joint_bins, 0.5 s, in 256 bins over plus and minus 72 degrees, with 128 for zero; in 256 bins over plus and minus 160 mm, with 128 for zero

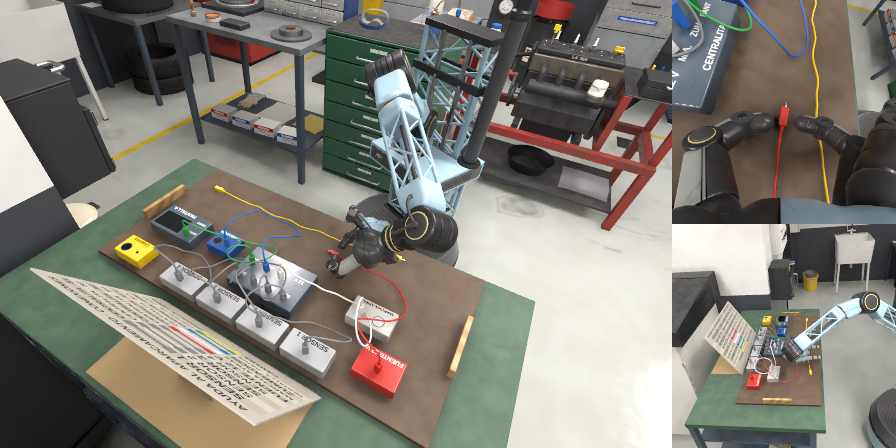R joints -24 49 40 70 -65 103 -147, 706 399 30, 29 -67 -69, -86 -50 12, 23, tips 0 -25 158, 30 125 157, 0 22 160, -30 123 158. Torso joints 241. Base. Camera 1082 889 704, -44 -58 -68, -83 56 5

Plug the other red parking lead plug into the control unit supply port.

128 128 128 129 128 127 128 26 128 132 128 128 128 128 128 124 128 128 128 128 128 128 128 128
